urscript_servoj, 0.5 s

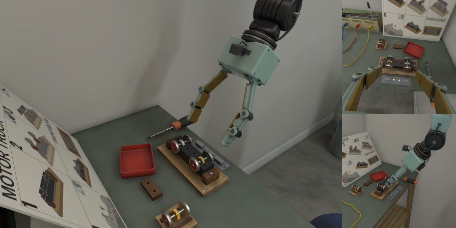R joints 49 42 131 122 30 13, 591 -436 101, 56 -1 -83, -3 -100 -1, 123. Torso joints 218. Camera 976 -65 477, -48 -69 -54, -82 57 0
servoj([0.8607, 0.7260, 2.2844, 2.1243, 0.5156, 0.2214])
rq_move(77)
set_torso([0.218])

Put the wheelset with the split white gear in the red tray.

servoj([0.7597, 0.6732, 2.2078, 2.0507, 0.2550, 0.7367])
rq_move(112)
